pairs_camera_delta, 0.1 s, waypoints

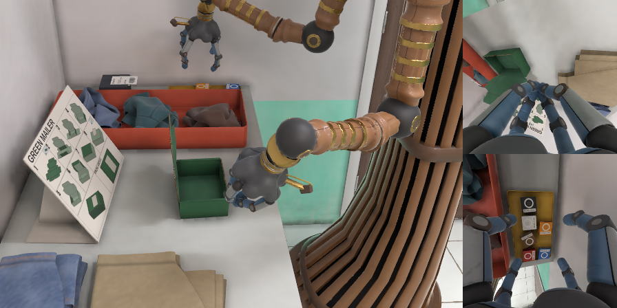R -124 -373 2094, -16 68 71, 66 -47 59, 130, tips 0 -75 179, 75 0 179, 0 75 179, -75 0 179. L 12 106 1296, -41 49 77, 50 83 -26, 0, tips 0 7 179, 11 -1 181, 3 -12 181, -7 -4 179. Base. Camera 976, 2 -85 -53

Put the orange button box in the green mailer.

R: position x=+1 y=+0 z=+0 rotation rx=+0.0 ry=-0.4 rz=-0.2 grip=-16 thumb thumb_x=+0 thumb_y=+15 thumb_z=+0 index index_x=-15 index_y=+0 index_z=+0 middle middle_x=+0 middle_y=-14 middle_z=+0 ring ring_x=+14 ring_y=+0 ring_z=+0 | L: position x=+0 y=+1 z=+0 rotation rx=-0.2 ry=-0.1 rz=-0.2 thumb thumb_x=+0 thumb_y=-27 thumb_z=-19 index index_x=-42 index_y=+1 index_z=-33 middle middle_x=-3 middle_y=+42 middle_z=-32 ring ring_x=+37 ring_y=+4 ring_z=-28 | base forward=+1 left=-1 turn_left=+0.0
